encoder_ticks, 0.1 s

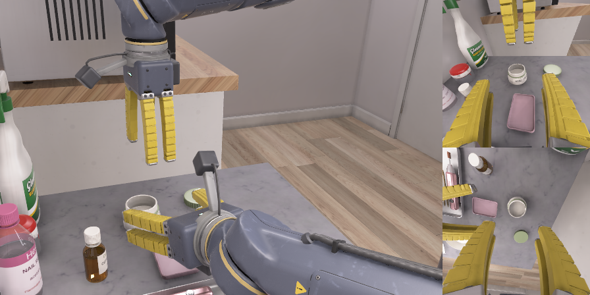R joints 74 -1 -82 61 106 -108 -116, 663 85 149, 1 0 -100, 51 -86 0, 77. L joints 26 45 -50 93 118 -23 118, 622 175 83, 56 -77 -31, -81 -59 0, 90. Camera 521 706 443, 3 -91 -42, -100 -5 3
2887,2038,1113,2737,3254,823,732,77,2341,2560,1484,3108,3388,1790,3394,90

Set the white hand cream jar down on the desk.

2890,2037,1114,2736,3264,816,735,76,2342,2561,1483,3108,3388,1790,3394,90
